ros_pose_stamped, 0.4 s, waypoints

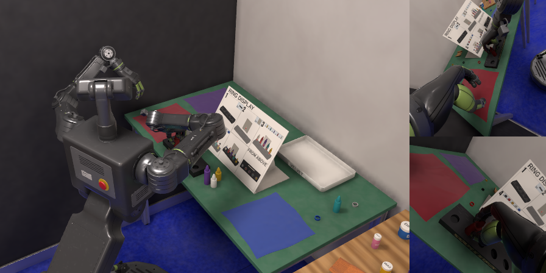R 479 78 70, 12 -1 -99, 98 -18 12, 19, tips 15 30 124, 23 65 126, 6 65 125, -9 40 61, -21 40 56. L 485 341 207, -2 0 -100, -39 92 0, 36, tips 14 -22 124, 21 -72 125, 4 -73 125, -10 -38 59, -21 -38 54. Base. Camera -847 -1016 1347, 66 47 -59, 58 -81 1
right_pose: {position: {x: 0.4786, y: 0.0777, z: 0.0697}, orientation: {x: 0.766, y: 0.639, z: 0.044, w: 0.043}}
right_gripper: {position: 0.0195}
right_thumb: {thumb_x: 0.0151, thumb_y: 0.0304, thumb_z: 0.1242}
right_index: {index_x: 0.0234, index_y: 0.0652, index_z: 0.1256}
right_middle: {middle_x: 0.0063, middle_y: 0.0645, middle_z: 0.1251}
right_ring: {ring_x: -0.0095, ring_y: 0.0404, ring_z: 0.0611}
right_little: {little_x: -0.0209, little_y: 0.0400, little_z: 0.0555}
left_pose: {position: {x: 0.4845, y: 0.3408, z: 0.2071}, orientation: {x: 0.201, y: -0.980, z: -0.001, w: 0.008}}
left_gripper: {position: 0.0359}
left_thumb: {thumb_x: 0.0140, thumb_y: -0.0216, thumb_z: 0.1239}
left_index: {index_x: 0.0211, index_y: -0.0724, index_z: 0.1252}
left_middle: {middle_x: 0.0041, middle_y: -0.0728, middle_z: 0.1250}
left_ring: {ring_x: -0.0095, ring_y: -0.0376, ring_z: 0.0593}
left_little: {little_x: -0.0210, little_y: -0.0377, little_z: 0.0545}
base: {forward: 0.0000, left: 0.0000, turn_left: 0.000}

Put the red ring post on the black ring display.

right_pose: {position: {x: 0.4789, y: 0.0785, z: 0.0664}, orientation: {x: 0.767, y: 0.639, z: 0.044, w: 0.043}}
right_gripper: {position: 0.0048}
right_thumb: {thumb_x: 0.0151, thumb_y: 0.0333, thumb_z: 0.1233}
right_index: {index_x: 0.0236, index_y: 0.0621, index_z: 0.1247}
right_middle: {middle_x: 0.0063, middle_y: 0.0635, middle_z: 0.1252}
right_ring: {ring_x: -0.0105, ring_y: 0.0408, ring_z: 0.0590}
right_little: {little_x: -0.0212, little_y: 0.0409, little_z: 0.0529}
left_gripper: {position: 0.0355}
left_thumb: {thumb_x: 0.0140, thumb_y: -0.0210, thumb_z: 0.1237}
left_index: {index_x: 0.0207, index_y: -0.0720, index_z: 0.1251}
left_ring: {ring_x: -0.0097, ring_y: -0.0379, ring_z: 0.0590}
left_little: {little_x: -0.0205, little_y: -0.0376, little_z: 0.0546}
base: {forward: 0.0000, left: 0.0001, turn_left: 0.000}
